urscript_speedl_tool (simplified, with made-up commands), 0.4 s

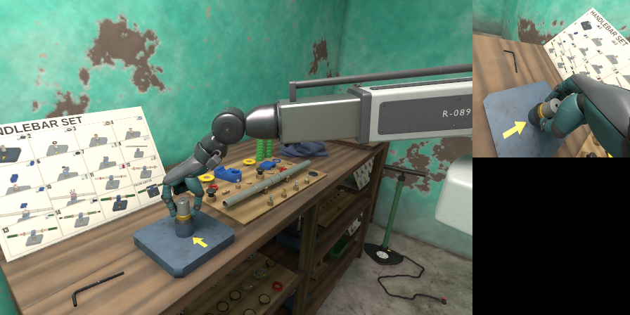R -119 346 557, 2 100 -4, -99 3 16, 30, tips 14 22 122, 24 66 123, 6 66 123, -8 29 66, -17 31 59. Base. Camera 433, 1 36 93, 100 -2 0

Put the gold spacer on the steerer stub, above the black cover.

speedl(in_tool([0.001, 0.000, 0.001, 0.00, 0.00, 0.00]), a=5)
rq_move(161)
set_thumb([-0.001, -0.027, 0.005])
set_index([0.002, 0.012, 0.001])
set_middle([0.000, 0.015, 0.003])
set_ring([0.001, 0.001, 0.003])
set_little([-0.002, 0.000, 0.001])
set_base([0.000, 0.000, 0.000])
